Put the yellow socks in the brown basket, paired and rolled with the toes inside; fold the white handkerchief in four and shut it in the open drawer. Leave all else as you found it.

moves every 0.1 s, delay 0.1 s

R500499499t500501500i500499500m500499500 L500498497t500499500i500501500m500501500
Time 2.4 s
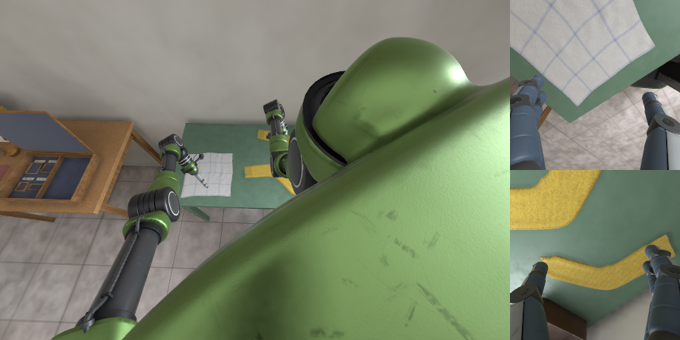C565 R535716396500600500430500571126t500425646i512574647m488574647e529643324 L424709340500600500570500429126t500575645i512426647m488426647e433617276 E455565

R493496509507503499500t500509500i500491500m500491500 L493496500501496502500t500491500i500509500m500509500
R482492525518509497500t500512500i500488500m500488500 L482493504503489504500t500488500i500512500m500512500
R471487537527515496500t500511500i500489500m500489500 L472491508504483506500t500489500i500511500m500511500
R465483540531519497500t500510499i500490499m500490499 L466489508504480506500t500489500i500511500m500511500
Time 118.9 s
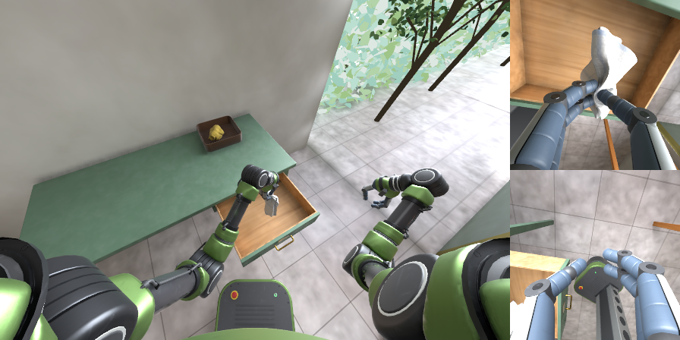C552 R630670341500600501570501429022t500480646i512519647m488519647e585647272 L522679355505600503580494560000t500511645i512496648m488495647e462651272 E500552

L557530535501508499500
L554530533501508499500
L538533523502506498500
L517536511503505496500
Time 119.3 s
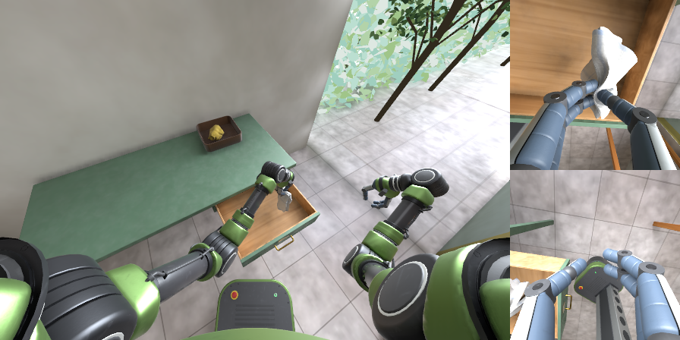C552 R630671341500600501570501429022t500480646i512519647m488519647e585647272 L540689365505600503585494552000t500511645i512496648m488495647e472643283 E500552

L494536498503503495500
L477534488503501495500
L469531483503500495500
L467530480504500495500
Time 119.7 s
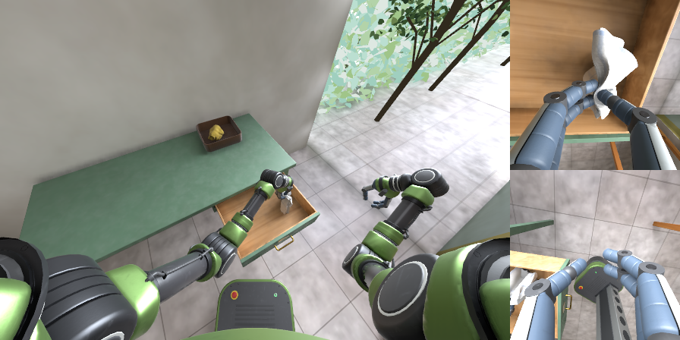C552 R630670341500600501570501429022t500480646i512519647m488519647e585647272 L536701363511599506586488550000t500511645i512496648m488495647e467647278 E500552

L466529480504500494500
L465528480504500494500
L465528479504500494500
L465527479504500493500
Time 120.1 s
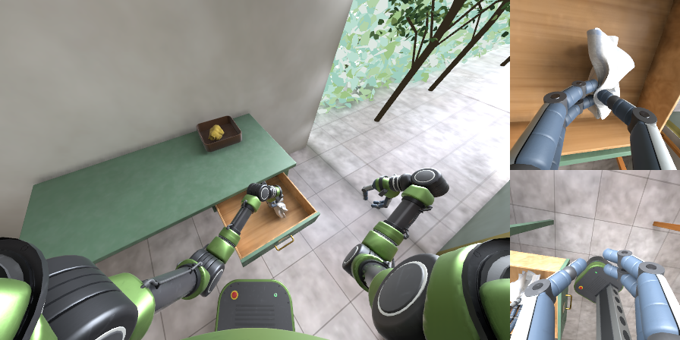C552 R630671341500600501570501429022t500480646i512519647m488519647e585647272 L525711357517598510585480549000t500511645i512496648m488495647e458653267 E500552

L465527479504500493500
L467526480504500494500
L469525481503500495500
L471523483502500496500
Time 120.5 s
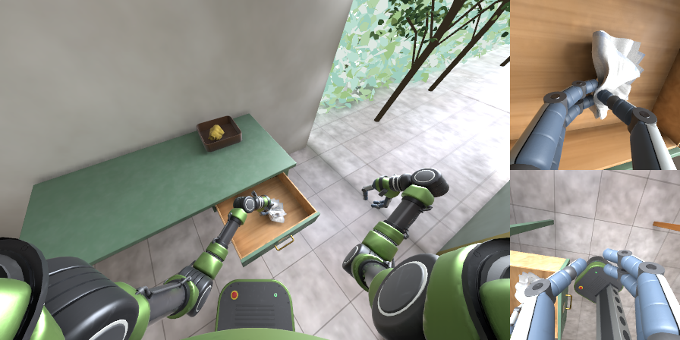C552 R630670341500600501570501429022t500480646i512519647m488519647e585647272 L514720351524596515583472548000t500511645i512496648m488495647e451656256 E500552

L473521484502500496500
L474521485502500497500
L475520485502499497500
L477519486
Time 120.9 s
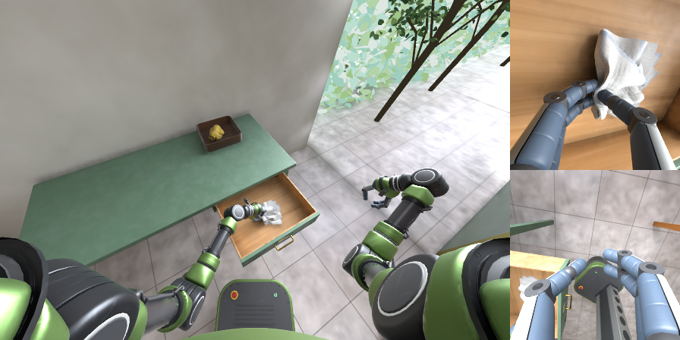C552 R630671341500600501570501429022t500480646i512519647m488519647e585647272 L505728346528594517582467548000t500511645i512496648m488495647e447657250 E500552

L484513489
L491507494501500499500
hold
hold
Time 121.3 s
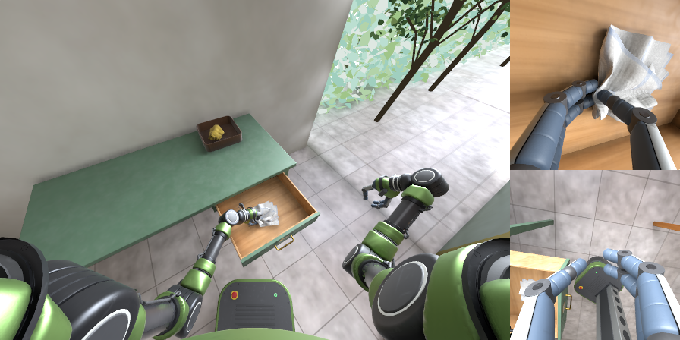C552 R630671341500600501570501429022t500480646i512519647m488519647e585647272 L501731343530594518581466548000t500511645i512496648m488495647e446657247 E500552

hold
hold
Rt500502500i500497500m500498500 L494496496
Rt500506500i500494500m500494500 L489491493t500479489i500517490m500515492
R498499498i500494500 L486474492t500493496i500502496m500502497
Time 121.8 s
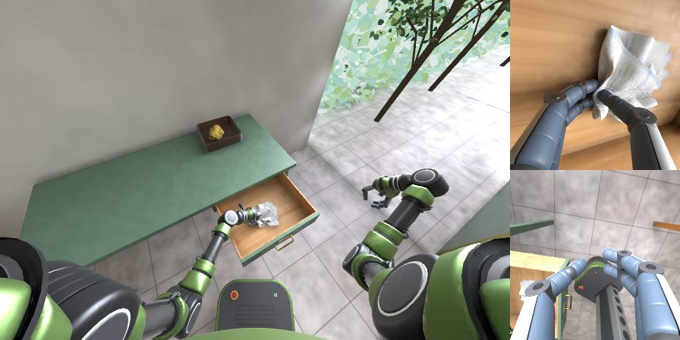C552 R630671341500600501570501429018t500482646i512517647m488517647e585647272 L500730342530594518581465548000t500511645i512496648m488495647e445657245 E500552

R495500496501499499500t500506500i500494500m500494500 L487456493t500506499i500488498m500489499
R482503490504495498500t500506500i500494500m500494500 L492442495t500510501i500485499m500486500
R467507483508490497500t500506500i500494500m500494500 L497436498t500512502i500485500m500486501
R453510475511485495500t500506500i500493500m500494500 L502435501t500507501i500492501m500492501
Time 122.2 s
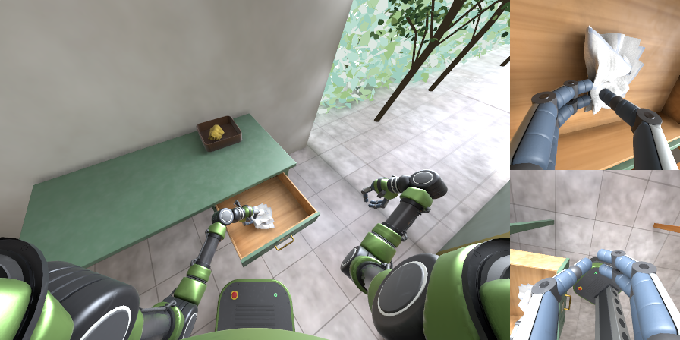C552 R626672339502600505573502432004t500489646i512510647m488510647e581650268 L497713341530594518581465547018t500518645i512483646m488483646e444657239 E500552

R444512472512481495500t500506499i500494499m500494499 L503438502t500502500m500498500
R438514473512479494500t500504498i500496498 L498444503499501501500
R436516478511478495500t500511495i500491496m500491496 L491452504i500501500
R435518485508478496500t500518490i500485493m500486493 L479464505498501503500
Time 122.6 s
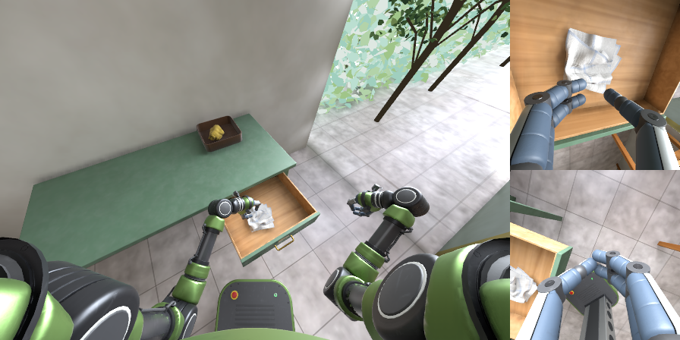C552 R606676331506598520587505451000t500495644i512504646m488505646e564656253 L497694342529594517581466547023t500521646i512480647m488481647e444657241 E500552

R434518491505477496500t500519489i500485492m500485492 L468476505497501504500
R433518493503477496500t500511495i500491496m500491496 L459484506497502505500
R434518493503476496500t500504499i500496499m500497499 L454489506497502506500
R434518490503475497500t500498501i500501500m500501500 L451490506497502506500
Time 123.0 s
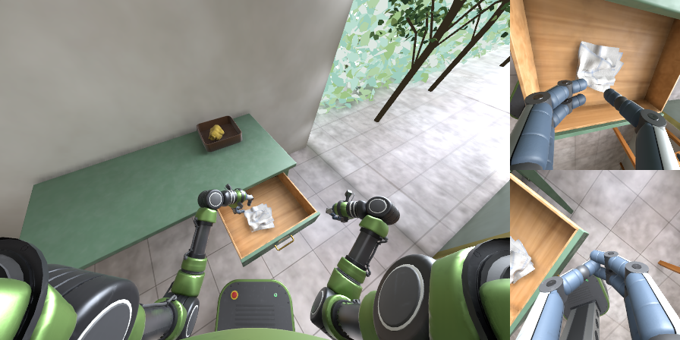C552 R584683329505596526597501477000t500497644i512503646m488503645e554657241 L485687344524596514584472547023t500521645i512481647m488481647e445657244 E500552

R435517486503475497500m500501500 L449491506497502506500
R436516480503474497500 L448491506497502506500
R438515476503473497500i500499500 L448491506497502507500
R439514471503473497500m500499500 L448491506496502507500
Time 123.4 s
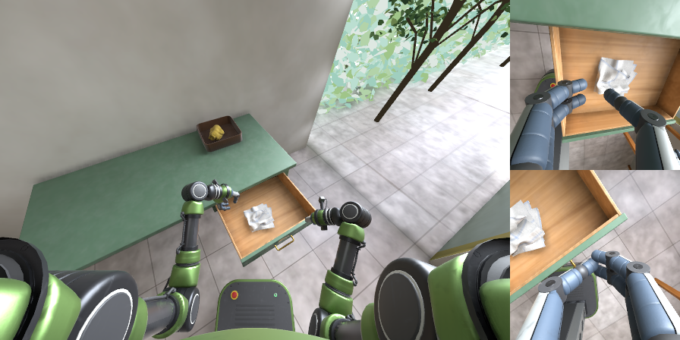C552 R562688323501595530600497507000t500496644i512504646m488505646e550655229 L467684346518598510587479546023t500521645i512481647m488481647e445657249 E500552

R442514466503472497500 L447490507496502507500
R444512461503471498500 L445490507496502507500
R448511457503471498500 L444489507497502507500
R452509453504470498500 L443490506497502507500
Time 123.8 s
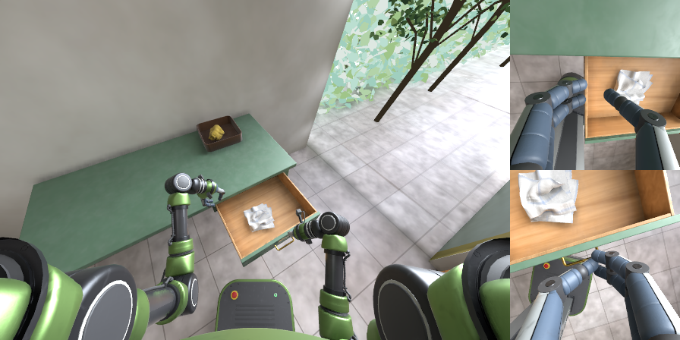C552 R543693311494594533592493539000t500496644i512504646m488504646e552652215 L449681349511599506589488544023t500521645i512481647m488481647e443656258 E500552

R456508449504469498500 L443490506496502508500
R461507446504469499500 L442490507496502508500
R467506447503470499500t500501500 L445490507496502507500
R479504462502479499500 L461492505497502505500
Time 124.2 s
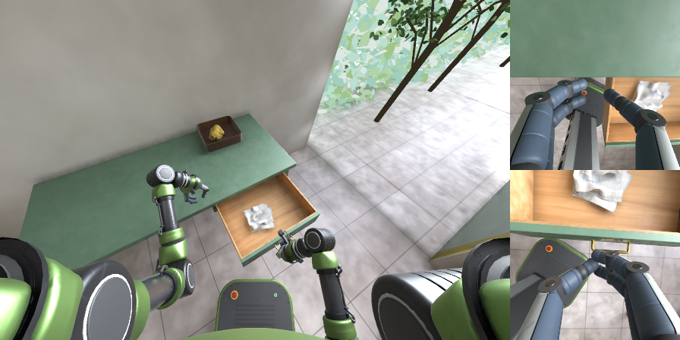C552 R528695294484593533572488568000t500496644i512504646m488504646e561647202 L429678352503600501591497542023t500521645i512481647m488481647e438654267 E500552

R489501479501488500500m500499500 L480495502
R497500493i500498499
hold
Rm500498499
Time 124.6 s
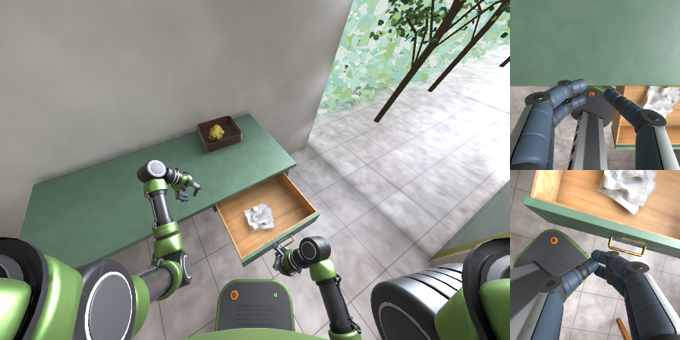C552 R526696289481593532565487575000t500496644i512504646m488504646e565645200 L424677352500600500591500541023t500521645i512481647m488481647e436653270 E500552

hold
hold
R497500512498510501500m500499500
R495501525495520501500t500494501i500505501m500506501
R494501536493527502500t500483502i500514501m500514501
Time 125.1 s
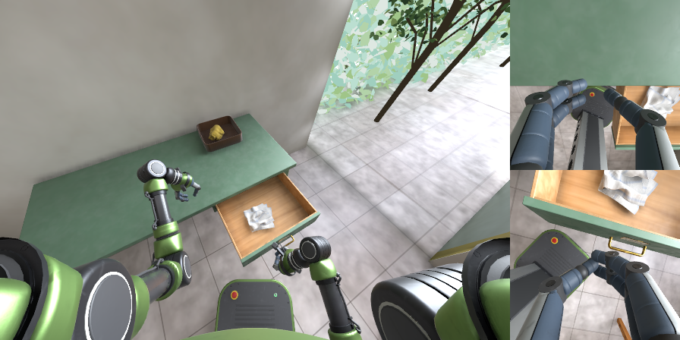C552 R525696291482593532569489572000t500496644i512504646m488504646e564647203 L424677352500600500591500541023t500521645i512481647m488481647e436653270 E500552

R494501539493529502500t500475501i500519500m500520500
R493501539493530503500t500479500i500522500m500520500
R493501539493530502500m500515500
R493501539493530503500
